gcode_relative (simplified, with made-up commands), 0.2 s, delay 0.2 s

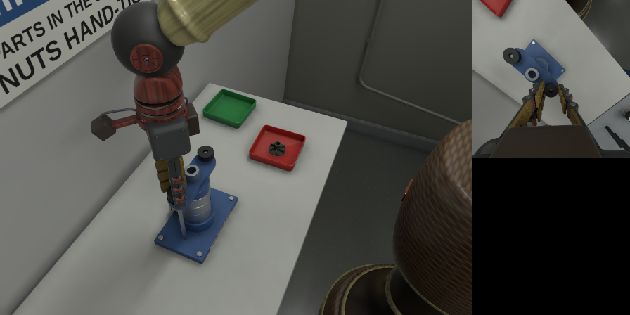R 533 433 175, 0 0 -100, -83 56 0, 30. Camera 229 692 670, 39 -56 -73, -82 -57 0

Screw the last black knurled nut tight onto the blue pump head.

G91 G1 X0.1 Y0.2 Z-0.3 A0.0 B0.0 C0.0 S45.2
